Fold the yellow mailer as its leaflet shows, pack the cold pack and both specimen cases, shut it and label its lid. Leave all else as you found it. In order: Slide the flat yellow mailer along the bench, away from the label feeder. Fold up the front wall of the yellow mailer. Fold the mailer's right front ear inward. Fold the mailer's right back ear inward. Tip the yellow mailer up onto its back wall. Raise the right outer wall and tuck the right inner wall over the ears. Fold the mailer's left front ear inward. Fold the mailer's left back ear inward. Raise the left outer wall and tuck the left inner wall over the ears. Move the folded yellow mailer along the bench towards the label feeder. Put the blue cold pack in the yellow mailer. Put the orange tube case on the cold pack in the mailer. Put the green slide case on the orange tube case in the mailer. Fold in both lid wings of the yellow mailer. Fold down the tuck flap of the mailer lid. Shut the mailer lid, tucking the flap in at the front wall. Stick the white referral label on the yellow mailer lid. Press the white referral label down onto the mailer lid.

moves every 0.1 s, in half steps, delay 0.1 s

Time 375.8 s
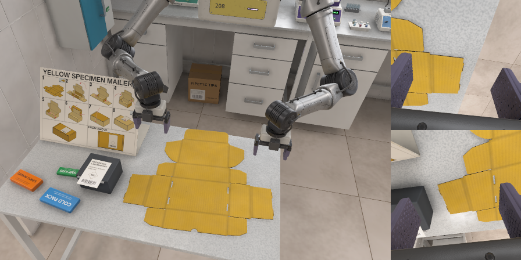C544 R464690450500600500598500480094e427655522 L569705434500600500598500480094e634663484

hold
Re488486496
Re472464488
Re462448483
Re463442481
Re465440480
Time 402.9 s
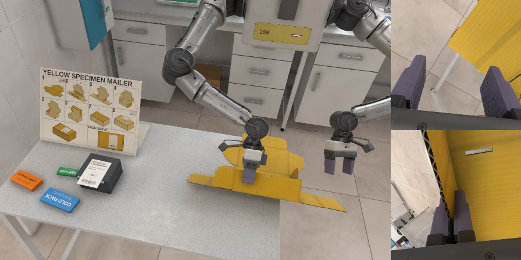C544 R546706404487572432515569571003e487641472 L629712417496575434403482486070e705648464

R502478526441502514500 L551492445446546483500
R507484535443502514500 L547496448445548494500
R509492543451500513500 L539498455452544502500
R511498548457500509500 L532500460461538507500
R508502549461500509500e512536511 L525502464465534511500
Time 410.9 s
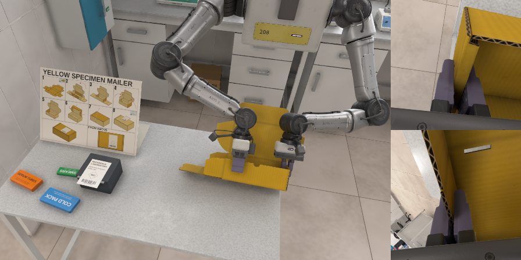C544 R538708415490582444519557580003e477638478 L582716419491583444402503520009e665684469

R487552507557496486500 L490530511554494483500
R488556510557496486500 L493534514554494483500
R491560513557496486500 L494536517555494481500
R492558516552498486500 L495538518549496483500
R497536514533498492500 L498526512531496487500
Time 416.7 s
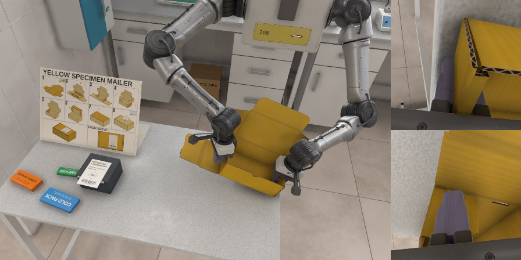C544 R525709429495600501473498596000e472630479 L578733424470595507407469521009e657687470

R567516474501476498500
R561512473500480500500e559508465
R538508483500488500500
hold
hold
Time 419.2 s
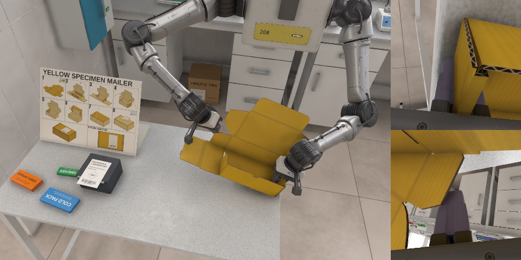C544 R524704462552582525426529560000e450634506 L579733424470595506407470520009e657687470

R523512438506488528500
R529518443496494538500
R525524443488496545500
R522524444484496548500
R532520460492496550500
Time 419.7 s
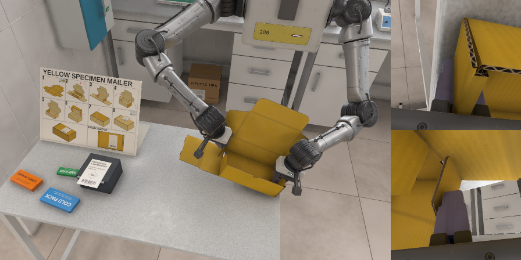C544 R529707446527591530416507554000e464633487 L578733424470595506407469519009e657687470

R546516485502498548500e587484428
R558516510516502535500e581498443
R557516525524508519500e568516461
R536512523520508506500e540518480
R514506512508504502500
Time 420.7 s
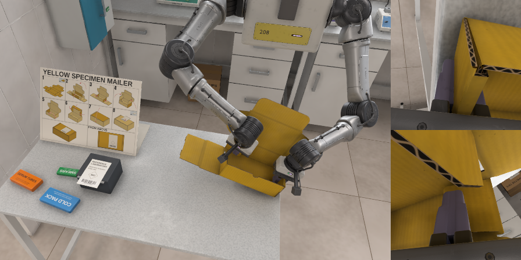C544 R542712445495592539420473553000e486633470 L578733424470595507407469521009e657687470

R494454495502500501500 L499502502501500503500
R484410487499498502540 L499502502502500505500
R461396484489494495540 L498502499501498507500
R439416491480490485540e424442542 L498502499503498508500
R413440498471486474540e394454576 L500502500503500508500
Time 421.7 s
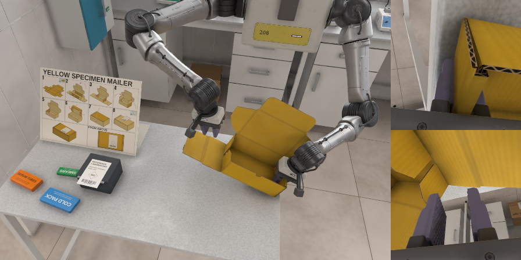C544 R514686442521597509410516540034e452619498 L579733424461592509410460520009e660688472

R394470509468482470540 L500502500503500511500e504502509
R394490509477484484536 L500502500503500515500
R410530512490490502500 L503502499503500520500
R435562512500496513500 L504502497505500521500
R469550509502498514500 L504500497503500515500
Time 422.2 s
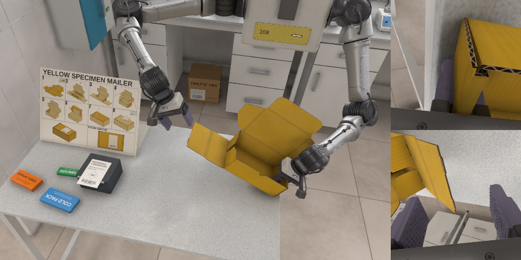C544 R487682444541591491411542520079e440619522 L579733424451586511416450519009e661689474

R490522502501500507500 L503500499
hold
hold
hold
hold
R524514497
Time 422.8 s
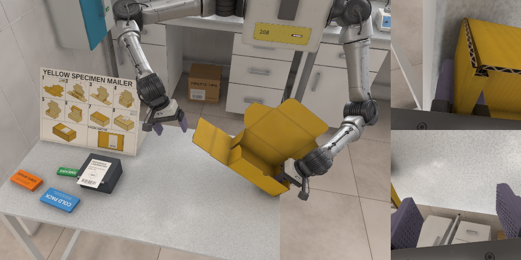C544 R483688445535593492409536520088e440621522 L579733424445583512419444518009e662690476

R548528493
R560536493500502500500
R558526492
R551494493501502498500 L500500500499500497500
R556464491
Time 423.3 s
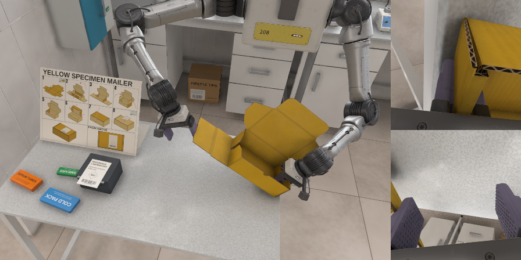C544 R493693444535593491409536521086e443624517 L580733423446583512418445518009e663690475

R566452489503498499500 L488502505498500499500
R574448484501498498500e518482457 L491502504499498497500
R586466481500498496500e521486450 L491500504497498492500
R596490480499498493500 L491500504497500489500
R597516478498500490500 L496500503497500485500
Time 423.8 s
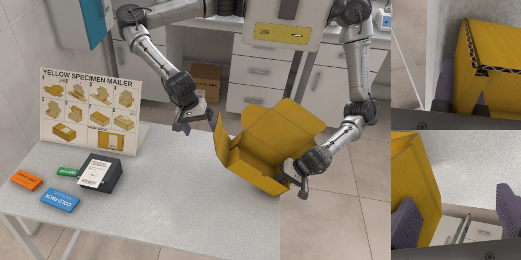C544 R510683440539592491411540521087e446621509 L579733424451586511416450518009e662689474

R592532478497500489500 L497500501496500487500
R583550480498500490500 L497500501496500487500
R574560482497500492500e540536453 L497500501496500487500
R559564486497500492500 L497500501497500487500
R543564491496500494497 L499500502497500489500
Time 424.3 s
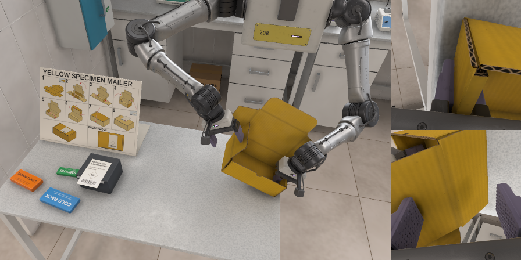C544 R533692435546588490414547520087e456629495 L579733424462592508410461520009e659688472

R517562498498500495500 L497500501497500485500
R494560504499500497489 L497500501496500482500
R479560505 L496500500496500482500
R479558505500500504480 L496500500496500482500
R481556506503500508500e509514496 L497500501495500484500
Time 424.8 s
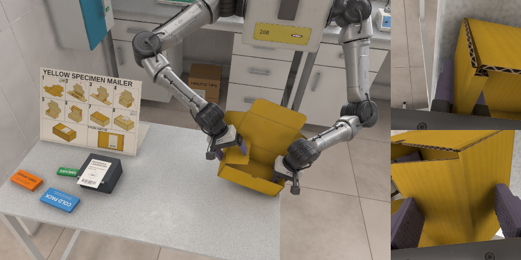C544 R536708434550586489416551519080e460638493 L578733424476597505405475521009e656686469

R488552505503500511487 L496500503496500487500
R491550504503500513500 L495500502496500487500
R494546504503500513490 L494500504497500489500
R491544504503500515500 L492500503497500489500
R494540504505500516490 L492500503497500492500
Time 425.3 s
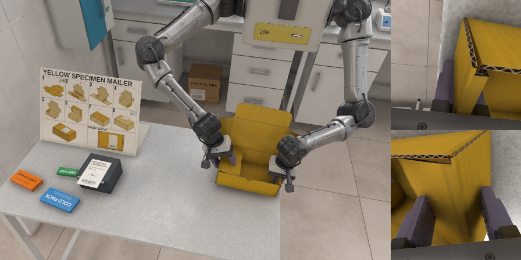C544 R531720435541591491411542520052e462641492 L578733424494600501403494521009e651684466

R494534504506500523490 L492500503497500496500
R499528502507500530490
R498524504509500536500 L494500504499500502500
R501518503509500536492
R494514504509502539500e542488458
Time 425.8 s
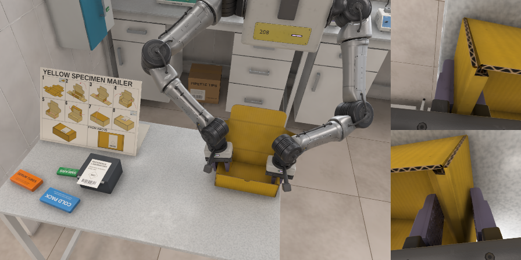C544 R528727436518598496404518521034e468641486 L578733424500600500402500522009e649683465

R493512505509500539490e547488457
R486510506509500539500
R478508507508502533490
R476508508506502528490
R475508510505502521490 L496500503
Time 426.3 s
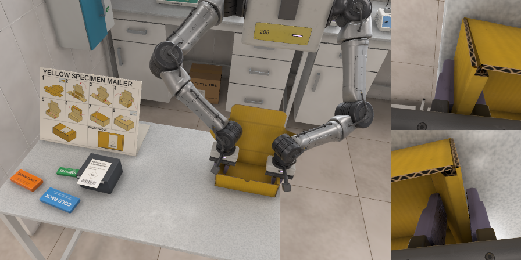C544 R527728436491600502403491522028e477638478 L578733424500600500402500522009e648683465

R478508507504502513490
R483510507503502508500
R487508504501502503490
R488508505500502500490
R491508504499502497490
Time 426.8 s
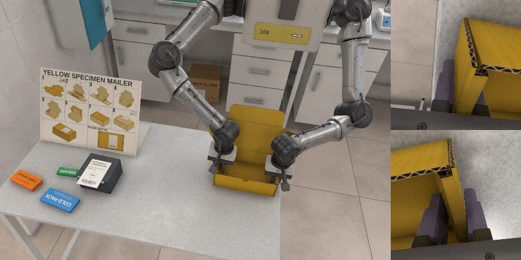C544 R525728437494600501403493522022e475638479 L577733424500600500402500522009e648683465

R494508504500502496490
R494508504500502500491
R494508504501502503493
R496508503502502505493
R498508504502502505495
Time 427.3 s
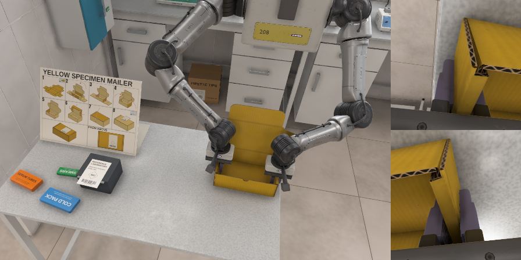C544 R525728437500600500402500522009e472639481 L577733424500600500402500522009e648683465

R499508502502502505495
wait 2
R499514502501502503508
R498520504
R498528504503502508500
R496534503503502515500
R494542504505500521500
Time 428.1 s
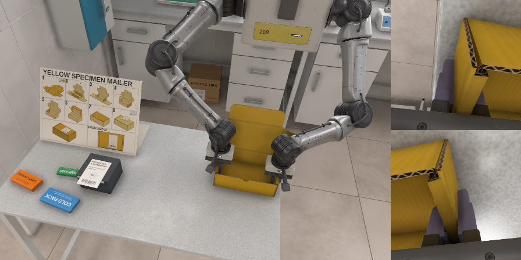C544 R524728437498600500402498522010e473639481 L577733424500600500402500522009e648683465

R493538505505502521508
R492540507505502516500
R494536508503502511510
R493534510504502509508
R495530509
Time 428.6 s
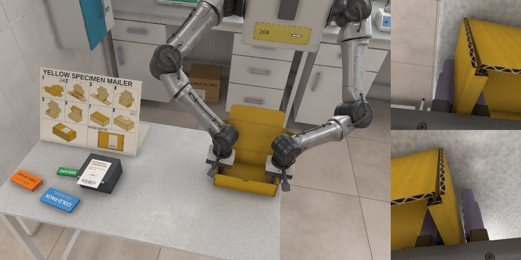C544 R524733436489599502403489522023e477641479 L577733424500600500402500522009e648683465

R496534507
R498534508502500501500
R501524507500500496500
R504514506499500488500
R505508507498500483500
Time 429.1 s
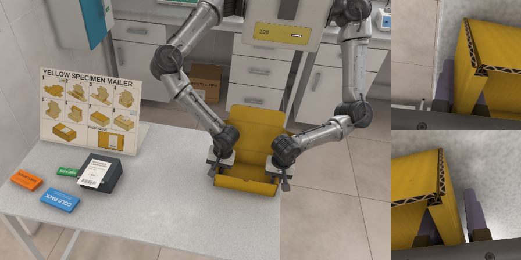C544 R524733436489599502403489522022e477641479 L577733424500600500402500522009e648683465

R504504506498500483500
R501504507
R497504505500500496500
Re498496499
hold
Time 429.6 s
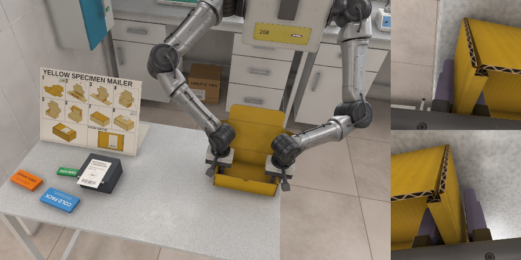C544 R525733437500600500402500522022e474642481 L577733424500600500402500522009e648683465

hold
R496504503500502500478
hold
hold
hold
hold
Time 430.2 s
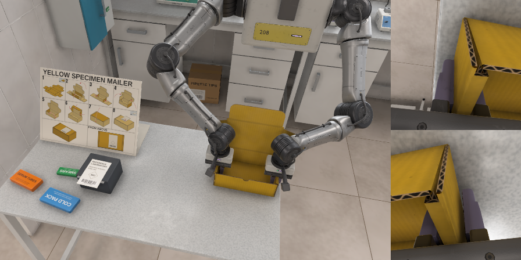C544 R525733437500600500403500522014e474641481 L577733424500600500402500522009e648684465

hold
hold
hold
R499496502501500503497
R499488502502500505500
R497494501503500511500
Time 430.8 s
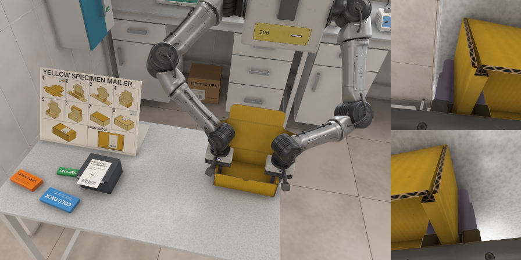C544 R524732437499600500403499522009e473641481 L577733424499600500402499522009e648684465

R495506502503500515500
R492518503505500516508
R491524504505502521500
R492522503503500515508
R491528504503500513510
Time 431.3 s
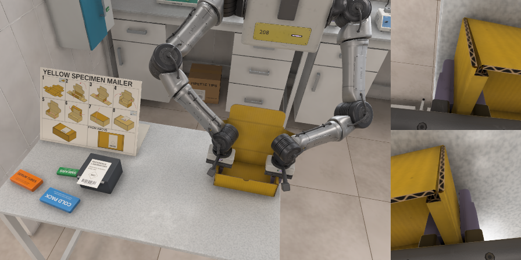C544 R524733437491600502403491522013e476640479 L577733424500600500402500522009e648684465

R491536504
R494540504
R495544504
R503500499500500500500 L503500499500500500500
hold
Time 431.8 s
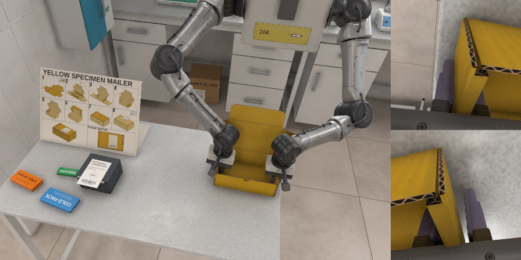C544 R523733437488599501403488522022e477641478 L577733424500600500402500522009e648684465

hold
hold
hold
R502504501500500500494
hold
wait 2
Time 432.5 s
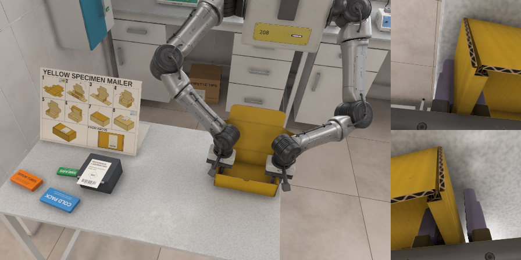C544 R524733437488599502403488522018e477641478 L577733424500600500402500522009e648684465

hold
hold
R499504502499500502497
hold
R496504503499500502497
hold
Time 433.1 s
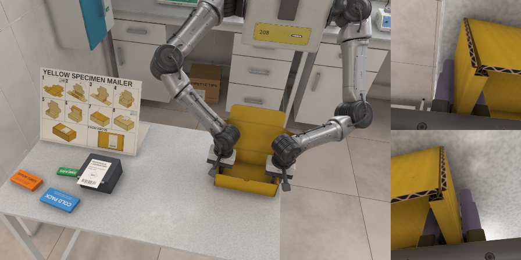C544 R524733437489599502403489522014e477641478 L577733424500600500402500522009e648684465

hold
hold
R499496502499502493500
R499492502497502487500
R495496502498502495497
R494508499501500507500
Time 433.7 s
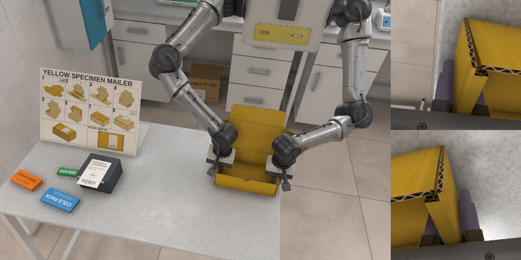C544 R524732437494600501403494523012e475641480 L577733424499600500402499522009e648684465

R494516499503500515500
R493520501503500515500
R491526504503502513500
R491532504503502511510
R491536504503502508508
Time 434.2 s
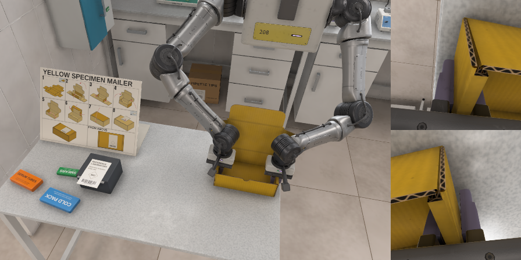C544 R524733437489599502403489522014e477641479 L577733424500600500402500522009e648684465

R490540506
R490542506
R491542504
R493542505
hold
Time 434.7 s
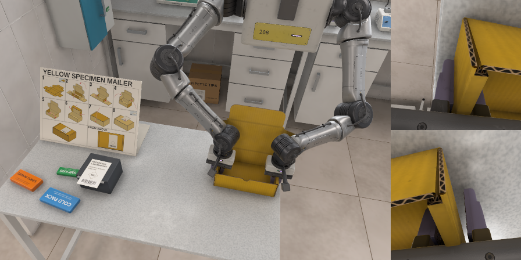C544 R523733437487599502403487522022e477641478 L577733424500600500402500522009e648684465

hold
R495540504
R498528504500502496500
R503516504499502488500
R503510504498502483500
R501506503498502483500
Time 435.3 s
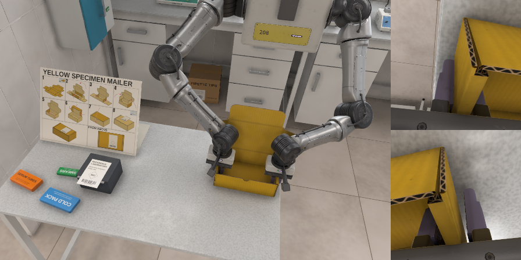C544 R524733436492600501403492522022e476641479 L577733424500600500402500522009e648684465

R498506504499500488500
hold
hold
R495508502498502499478
hold
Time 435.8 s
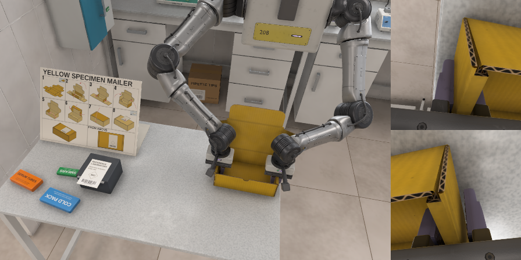C544 R525733436499600500403499522022e474642481 L577732424500600500402500522009e648684465

hold
R495508504501500498500
hold
hold
hold
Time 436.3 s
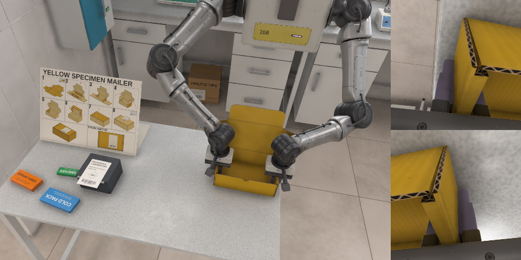C544 R524733436500600499403500522009e473642482 L577733424500600500402500522009e648684465

hold
R498498504503502504508
R496492503503502508500e505486491
R495496502503500511500
R493508501505500516500 L503500499
R490518502506502519500
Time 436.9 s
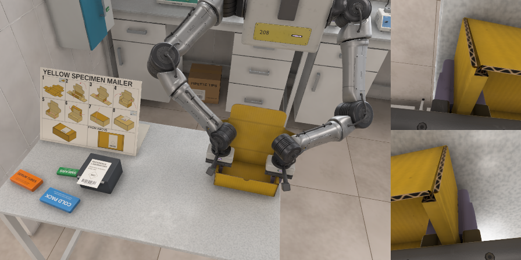C544 R524732437496600500403496522010e474640480 L577733424499600500402499522009e648684465

R489522503506502519508
R489526503505502516500
R489532503503502513510
R488540505503502511509
R491544504504502506500
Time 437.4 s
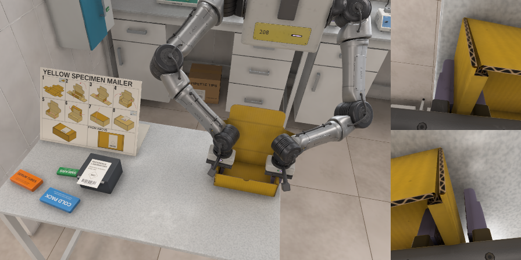C544 R523733437488599501403488522023e477641478 L577733424500600500402500522009e648684465

R493546505
R502500501500500500500
hold
hold
R502506501 L502500501
